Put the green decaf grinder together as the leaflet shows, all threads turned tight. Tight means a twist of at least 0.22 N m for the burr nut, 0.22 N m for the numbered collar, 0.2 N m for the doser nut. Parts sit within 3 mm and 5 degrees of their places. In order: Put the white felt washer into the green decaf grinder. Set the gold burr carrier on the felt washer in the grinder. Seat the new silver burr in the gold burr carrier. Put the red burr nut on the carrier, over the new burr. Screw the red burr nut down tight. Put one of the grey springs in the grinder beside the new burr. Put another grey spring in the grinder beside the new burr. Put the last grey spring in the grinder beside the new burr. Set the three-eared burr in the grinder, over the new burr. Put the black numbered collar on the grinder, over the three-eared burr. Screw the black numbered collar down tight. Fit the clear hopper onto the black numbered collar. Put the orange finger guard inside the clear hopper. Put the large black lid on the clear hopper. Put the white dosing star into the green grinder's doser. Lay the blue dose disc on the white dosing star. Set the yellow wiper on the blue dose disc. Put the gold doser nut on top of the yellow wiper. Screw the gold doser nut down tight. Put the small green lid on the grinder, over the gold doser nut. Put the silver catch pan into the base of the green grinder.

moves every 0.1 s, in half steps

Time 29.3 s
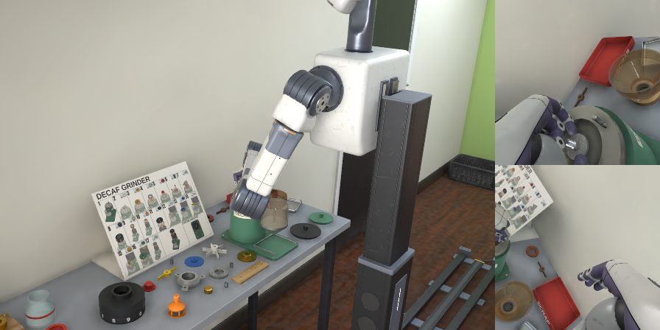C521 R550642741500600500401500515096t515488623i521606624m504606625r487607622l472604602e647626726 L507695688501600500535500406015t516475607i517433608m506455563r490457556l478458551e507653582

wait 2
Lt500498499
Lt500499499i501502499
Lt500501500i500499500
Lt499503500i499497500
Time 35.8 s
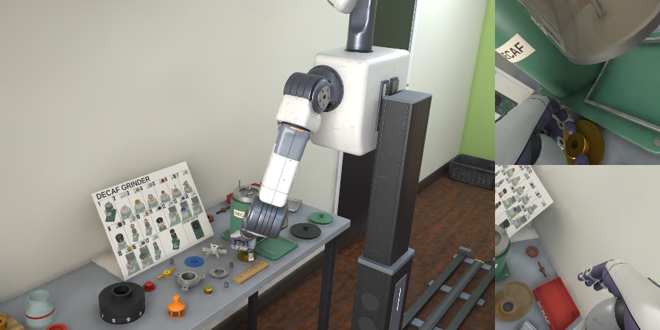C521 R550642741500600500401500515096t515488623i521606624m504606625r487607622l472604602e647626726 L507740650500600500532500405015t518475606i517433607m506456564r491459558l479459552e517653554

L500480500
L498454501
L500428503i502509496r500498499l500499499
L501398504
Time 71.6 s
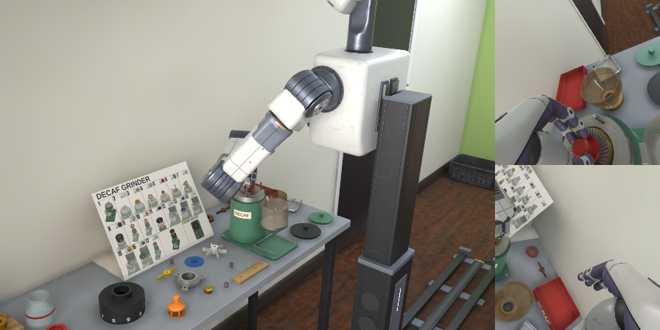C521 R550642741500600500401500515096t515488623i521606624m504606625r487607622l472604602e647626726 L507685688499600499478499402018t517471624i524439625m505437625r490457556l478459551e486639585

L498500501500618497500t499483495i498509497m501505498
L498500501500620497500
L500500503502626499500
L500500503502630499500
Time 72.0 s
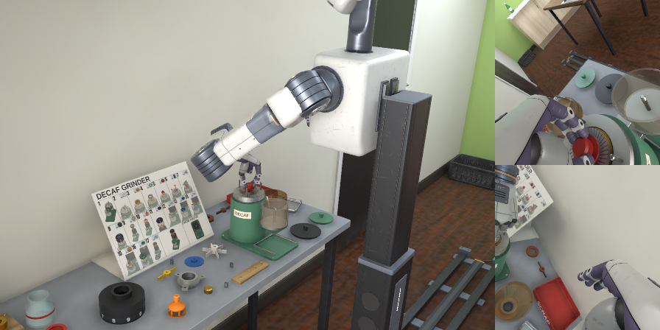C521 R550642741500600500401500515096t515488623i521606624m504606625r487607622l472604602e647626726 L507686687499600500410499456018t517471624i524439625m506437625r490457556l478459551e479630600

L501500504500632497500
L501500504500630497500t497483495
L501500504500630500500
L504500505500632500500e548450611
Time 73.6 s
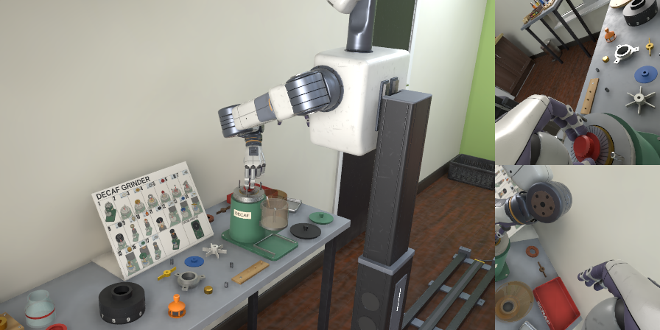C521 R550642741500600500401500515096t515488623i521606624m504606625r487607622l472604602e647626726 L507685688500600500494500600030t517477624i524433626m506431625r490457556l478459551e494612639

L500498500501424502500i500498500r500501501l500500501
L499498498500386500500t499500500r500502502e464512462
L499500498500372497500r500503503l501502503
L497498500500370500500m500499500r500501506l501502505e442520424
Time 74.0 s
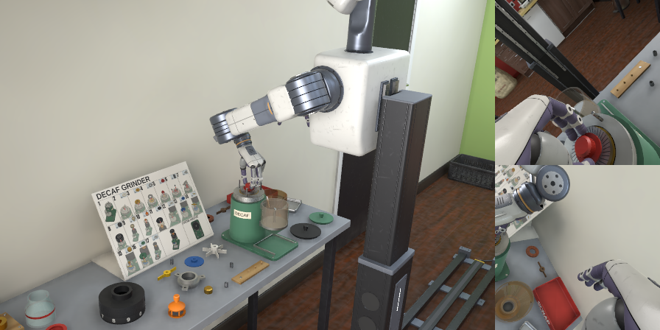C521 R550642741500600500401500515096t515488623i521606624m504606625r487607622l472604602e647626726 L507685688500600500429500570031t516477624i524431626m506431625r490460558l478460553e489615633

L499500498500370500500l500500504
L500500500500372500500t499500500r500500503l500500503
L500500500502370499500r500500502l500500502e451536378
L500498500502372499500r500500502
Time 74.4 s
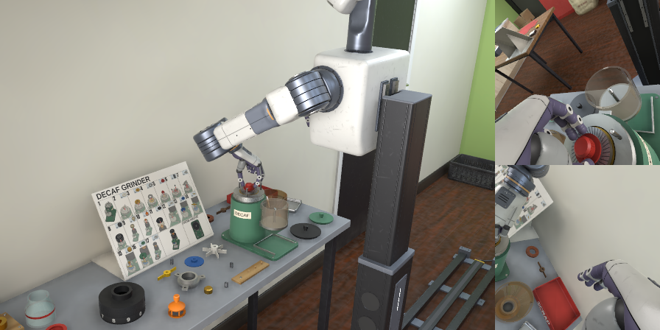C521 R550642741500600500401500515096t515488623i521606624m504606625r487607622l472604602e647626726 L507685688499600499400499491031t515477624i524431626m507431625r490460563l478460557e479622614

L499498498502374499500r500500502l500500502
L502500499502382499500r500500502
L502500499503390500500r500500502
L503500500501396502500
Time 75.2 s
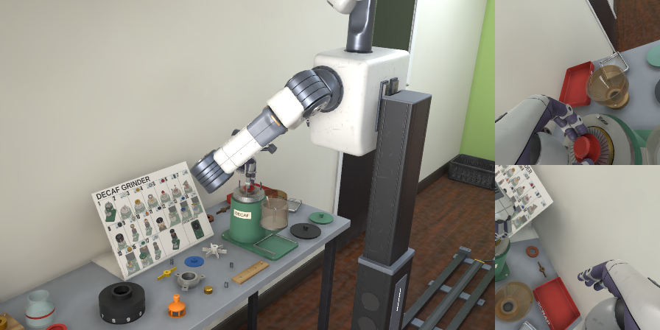C521 R550642741500600500401500515096t515488623i521606624m504606625r487607622l472604602e647626726 L507685688500600499497499400031t515477624i524431626m506430625r490460566l479461560e480634585

L501500502501376502500
L501500502500370500500
L501500502498368501500t500495500i499506500m500504501
L501502502498370501500
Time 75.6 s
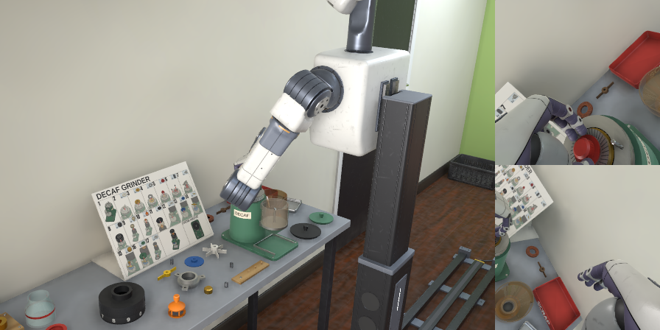C521 R550641741500600500401500515096t515488623i521606624m504606625r487607622l472604602e647626726 L507685688501600500566500425029t515476624i524432626m506431625r490460566l479461560e500649589

L502502499497388502500t500495500i500506500m500505500
L503502497498432501500t500501500i500506500m500506500e558512551
Lt500501500i500502500m500506500
Lt501497499i499503499m500502499
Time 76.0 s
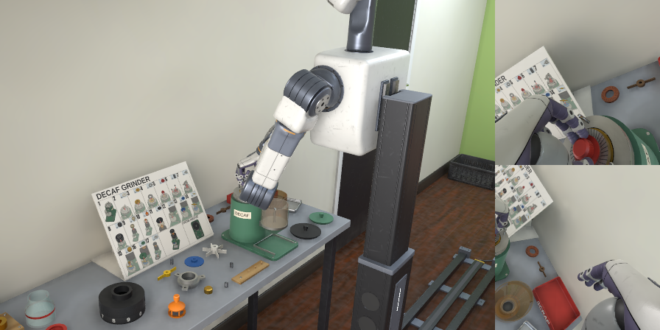C521 R550642741500600500401500515096t515488623i521606624m504606625r487607622l472604602e647626726 L507685688500600501595500467023t515475625i524438626m507437626r490460566l479461560e513653599

L502502499497518500500t501489498i499505498m499504498r500500498l500499498
L503502500497562500500t501483495i499508497m499506496r500500497l501500497
L502500499498604501500t501482495i499509497m499508496l501500497e408472433
L500500497500628500500i498509497m500508496r500500497l501500497
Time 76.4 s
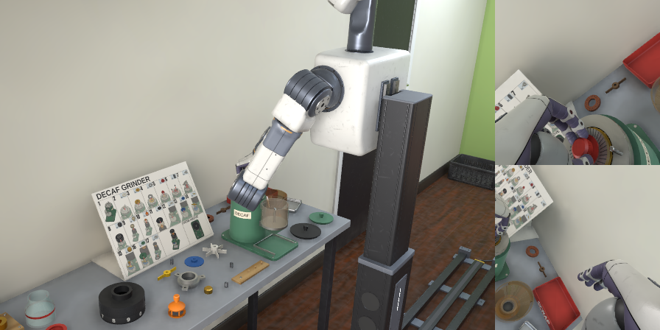C521 R550642741500600500401500515096t515488623i521606624m504606625r487607622l472604602e647626726 L507685688499600499571500429018t516471624i524439625m505437625r490460563l479461557e505651593

L499500498502632499500r500500497
L499500498500632497500t499484495i498509497r500500497l500500498
L499498498502626499500m500508497r500500497l500500498
L498498501502616499500
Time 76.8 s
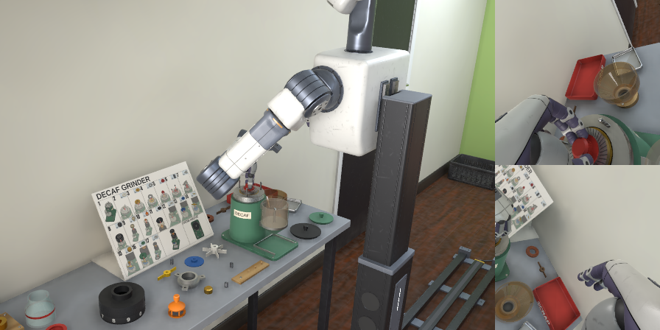C521 R550642741500600500401500515096t515488623i521606624m504606625r487607622l472604602e647626726 L507686688499600499493499400018t516471624i524439625m506437625r490460560l479461554e485638584

L498498501502606499500r500499497l500499498
L497498503502600499500
L497498502502600499500
L497498502502604499500t498484495r499499498l500499499
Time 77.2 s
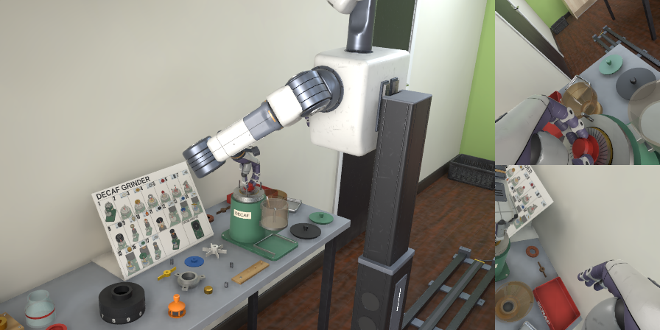C521 R550642741500600500401500515096t515488623i521606624m504606625r487607622l472604602e647626726 L507686687499600500432499426018t516471624i524439625m506437625r490459558l479460552e474626591

L498498504500610500500
L498498504499620498500
L499498506500626497500
L499498506500630497500r500498499l500499499
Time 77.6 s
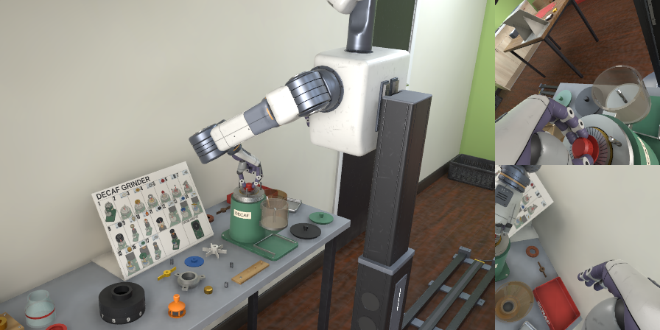C521 R550641741500600500401500515096t515488623i521606624m504606625r487607622l472604602e647626726 L507686687499600500400499495019t516471624i524439625m506437625r490458556l478459552e476621609

L501498504502632499500
L502498506500632500500e557460619
L504498505500632500500
L504498505500632500500t497484495
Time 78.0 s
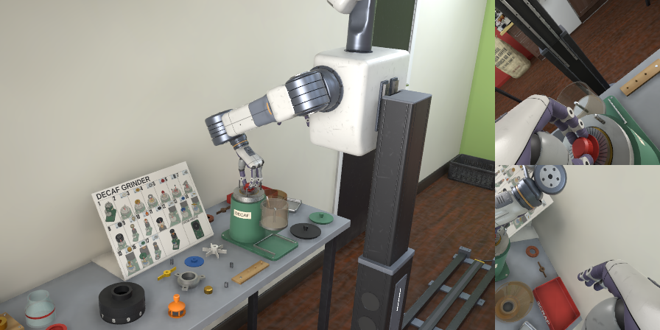C521 R550642741500600500401500515096t515488623i521606624m504606625r487607622l472604602e647626726 L507686687500600501425499566019t516471624i524438625m506437625r490457556l478458551e486615630

L504498505500632500500e549470568
L505498503499622498500
L505498503499584498500
L505498503499538498500
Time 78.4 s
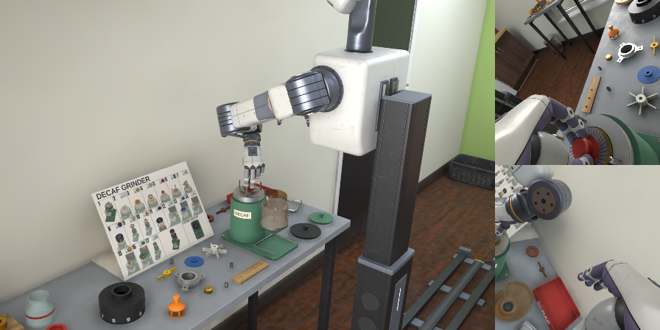C521 R550642741500600500401500515096t515488623i521606624m504606625r487607622l472604602e647626726 L506686688500600500493500600019t515471624i524438625m506437625r490457556l478458551e493611639

Lt497484495m500507497
hold
L507498502
L503500500500500500500
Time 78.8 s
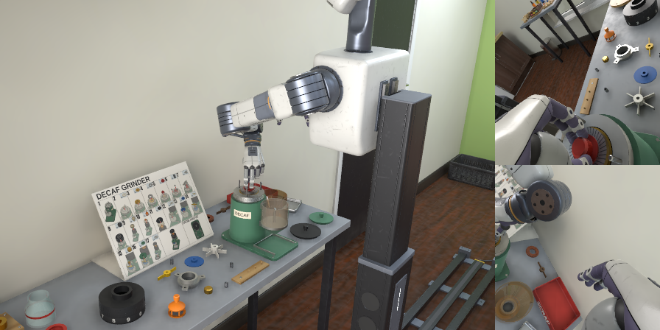C521 R549642741500600500401500515096t515488623i521606624m504606625r487607622l472604602e647626726 L506686688500600500494500600019t514471624i524439625m506436625r490457556l478458551e493610640

hold
hold
hold
Lt498486496i499508498m500507498
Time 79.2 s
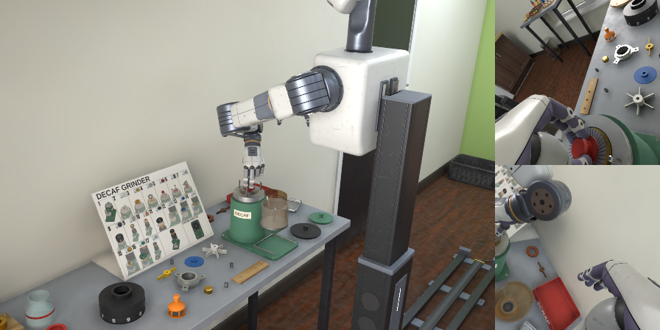C521 R550642741500600500401500515096t515488623i521606624m504606625r487607622l472604602e647626726 L506686688500600500494500600018t514471624i524439625m506436625r490457556l478458551e493610640

Lt499494498i499503499m500503499
Lt500501500i500499500m500499500
Lt500502500i500497500m500497500
Lt500504500i500495500m500496500
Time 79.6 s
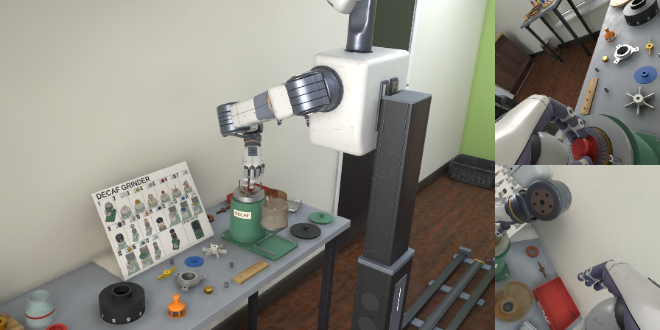C521 R550642741500600500401500515096t515488623i521606624m504606625r487607622l472604602e647626726 L506686688500600500494500600023t514474624i524436625m506434625r490457556l478458551e493610640

Lm500496500
L500500500
Lt501500500i500497500r500501502l500501501
L497500500500498500500i500497500r500504504l501503503
L501498502500466500500r500501505l500501504
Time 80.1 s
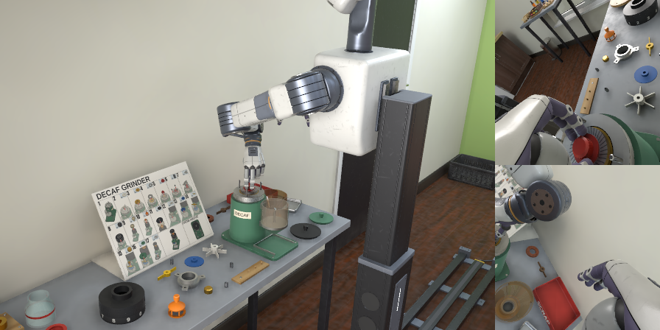C521 R550642741500600500401500515096t515488623i521606624m504606625r487607622l472604602e647626726 L506686688500600500494500600030t514476624i524432625m506431625r490458557l478459552e493610640

L504498502500420500500t501500501r500501503l500501503
L504500502500386500500r500499505l501501505
L502500499500374500500e457528440
L499500498500372500500l501500504
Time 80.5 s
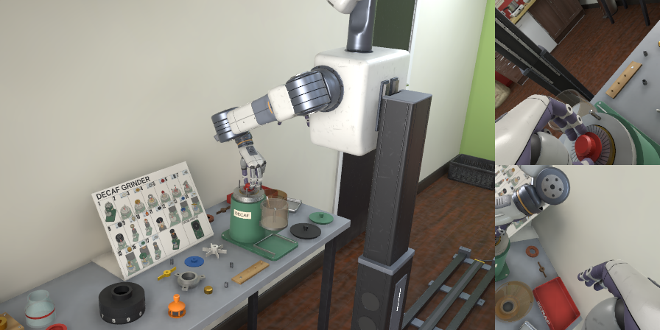C521 R550642741500600500401500515096t515488623i521606624m504606625r487607622l472604602e647626726 L507686688499600501435499576030t515476625i524431625m506431625r490459563l479461558e489615633

L499498498499370498500r500500502l500500502
L499500498500370497500e445536390
L500500500502372499500r500501501
L500500500501372502500r500501501
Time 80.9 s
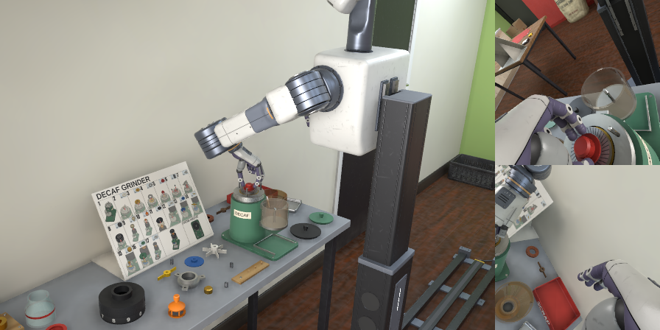C521 R550642741500600500401500515096t515488623i521606624m504606625r487607622l472604602e647626726 L507686688499600500400499500030t515476625i524431625m506431625r490459565l478461560e479621613

L502498499500374500500
L502498499502380499500
L502500499502388499500e498528412
L503500500503394500500
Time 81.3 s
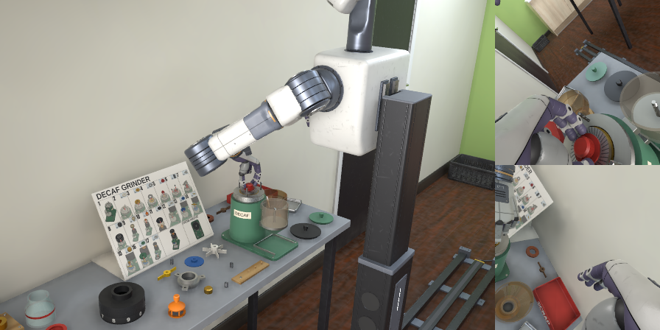C521 R550642741500600500401500515096t515488623i521606624m504606625r487607622l472604602e647626726 L507686688499600499425499434030t515476625i524431625m506431625r490460566l478461560e475626593

L503500500501398502500
L503500500501398502500
L501500502500392500500e568574473
L503500503500382500500
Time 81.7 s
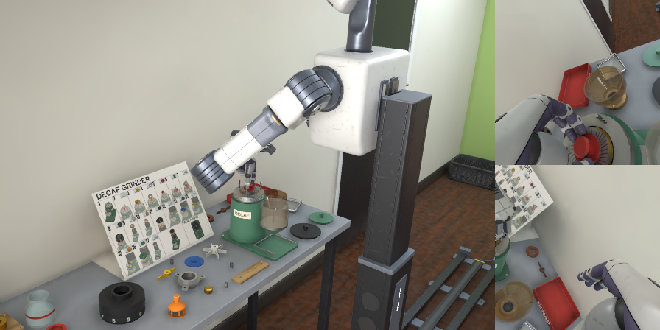C521 R550642741500600500401500515096t515488623i521606624m504606625r487607622l472604602e647626726 L507685688500600499493499400030t515476625i524431625m506431625r490460566l478461560e483636584

L501500502498374501500
L501500502500370503500t500498500i500501500m501501500
L500500500500368503500t500494500i500505500m501505500e617560563
L500502500498368501500t500494500
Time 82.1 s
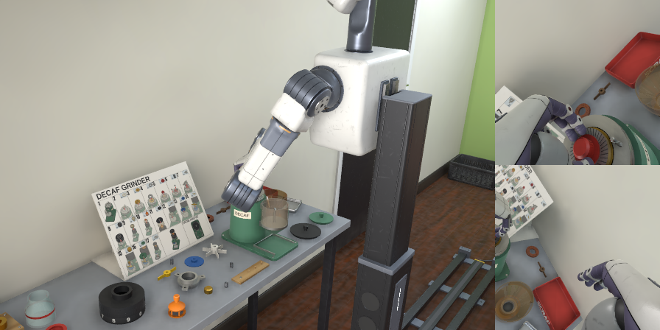C521 R550642741500600500401500515096t515488623i521606624m504606625r487607622l472604602e647626726 L507685688501600500562500422028t515475625i524431625m506432625r490460566l478461560e504651590

L502500499498400501500t500494500i500505500m500505500
L503500500497446503500t501499499i500505500m500505500
L501500502t501497499i500501500m500501500
Lt501490497i499503499m499504498r500500499l500500499
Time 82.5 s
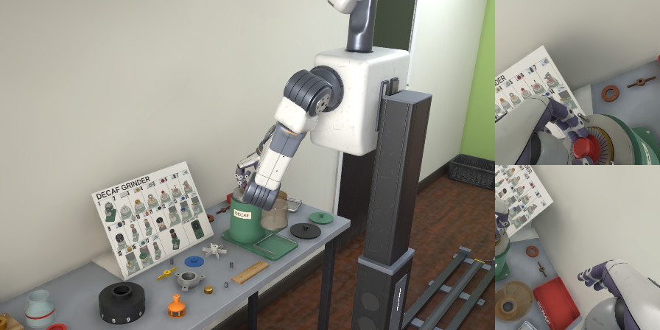C521 R550642741500600500401500515096t515488623i521606624m504606625r487607622l472604602e647626726 L507685688500600500595500467022t514473625i524437626m507436626r490460566l478461560e516654599

Lt502482495i499504498m499506497r500500497l501500497
Lt502479494i499507497m499508496
L500500500500530500500m500508497r500500497l501499497e470494478
L498500501500576500500t502482495i499508498r500500497l501499497
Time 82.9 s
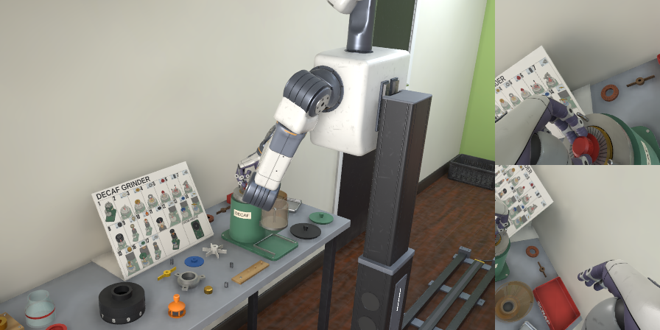C521 R550642741500600500401500515096t515488623i521606624m504606625r487607622l472604602e647626726 L507686688500600499593500463019t514470624i524437625m506436625r490460563l479461557e514654598

L498498501502614499500e396466427
L498498501502628499500r500500497l500500498
L498500501502632499500
L501500502502632499500r500499497l500500498
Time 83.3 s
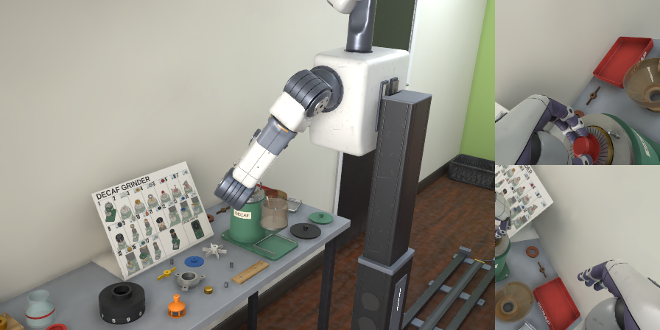C521 R550641741500600500401500515096t515488623i521606624m504606625r487607622l472604602e647626726 L507686688499600499548500412019t515471624i524437625m506436625r490460560l479460554e494646586

L501498502500624497500
L501498502500614497500
L501498502500606497500t501482495r500499498l500499499
L501498502502602499500
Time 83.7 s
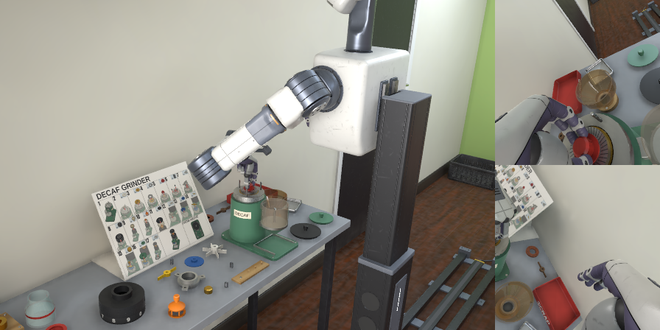C521 R549642741500600500401500515096t515488623i521606624m504606625r487607622l472604602e647626726 L507686687499600499461499408019t515471624i524437625m506436625r490459557l479460552e477630587

L501498502502602499500
L501498502502610499500r499499499l500499499
L503500503500616497500
L503500503499624498500
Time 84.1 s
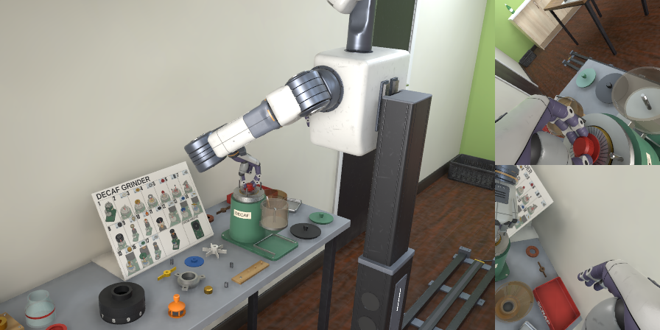C521 R550642741500600500401500515096t515488623i521606624m504606625r487607622l472604602e647626726 L507686688499600500410499456019t515470625i524437625m506436625r490458556l478459551e475623600

L503498503499628498500
L504498502500632500500
L504500502500632500500
L504500502498630501500t499482494i498508497r500499500e558462610
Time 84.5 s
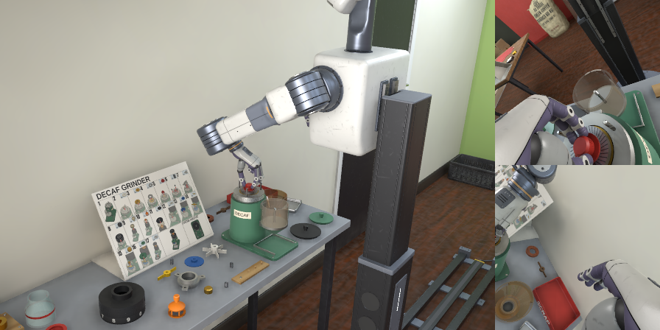C521 R550642741500600500401500515096t515488623i521606624m504606625r487607622l472604602e647626726 L507686688500600501404499528019t515470625i524436625m506436625r490458556l478458551e482618622

L503500500498630501500
L503498500498632501500
L503498500498632501500e543470557
L503498500498606501500t499491498i499504499m500504499
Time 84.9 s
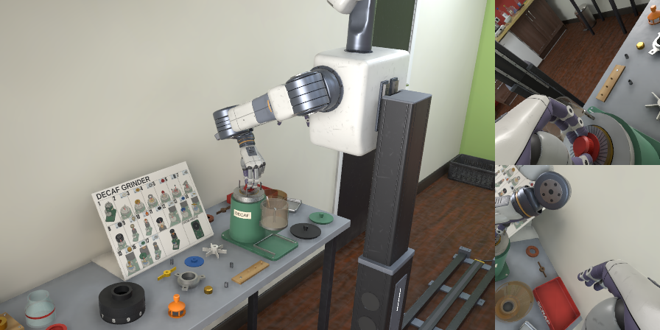C521 R550642741500600500401500515096t515488623i521606624m504606625r487607622l472604602e647626726 L507686688501600501470499595019t515470624i524436625m506436625r490457556l478458551e492612638

L503498500498558501500t501500500i500501500m500501500
L504500499498520501500t500503500i500498500m500498500
Lt500504500i500496500m500496500
Lt499506500i500495500m500495500r500501502l500501501
